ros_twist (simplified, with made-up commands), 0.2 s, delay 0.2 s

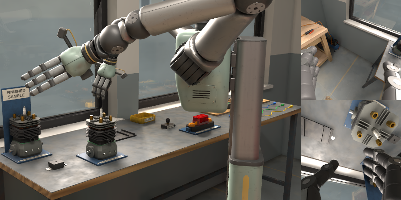R 524 -307 284, 27 -6 -96, 13 99 -3, 50, tips 0 -34 145, 23 33 147, 0 33 147, -23 34 147. L 470 420 470, 86 -7 -50, -8 -100 0, 126, tips 0 76 145, 23 -74 147, 0 -74 147, -23 -74 147. Base. Camera -1 1462 661, 16 -96 -22, -99 -17 1

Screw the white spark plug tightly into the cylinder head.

right_twist: {linear: {x: 0.019, y: -0.083, z: -0.024}, angular: {x: 0.00, y: -0.22, z: -0.14}}
right_gripper: {position: 0.060}
right_thumb: {thumb_x: 0.000, thumb_y: 0.000, thumb_z: 0.000}
right_index: {index_x: 0.000, index_y: 0.000, index_z: 0.000}
right_middle: {middle_x: 0.000, middle_y: 0.000, middle_z: 0.000}
right_ring: {ring_x: 0.000, ring_y: 0.000, ring_z: 0.000}
left_twist: {linear: {x: 0.000, y: 0.002, z: -0.001}, angular: {x: 0.00, y: 0.00, z: 0.00}}
left_gripper: {position: 0.126}
left_thumb: {thumb_x: 0.000, thumb_y: 0.000, thumb_z: 0.000}
left_index: {index_x: 0.000, index_y: 0.000, index_z: 0.000}
left_middle: {middle_x: 0.000, middle_y: 0.000, middle_z: 0.000}
left_ring: {ring_x: 0.000, ring_y: 0.000, ring_z: 0.000}
cmd_vel: {linear: {x: 0.000, y: 0.000}, angular: {z: 0.00}}
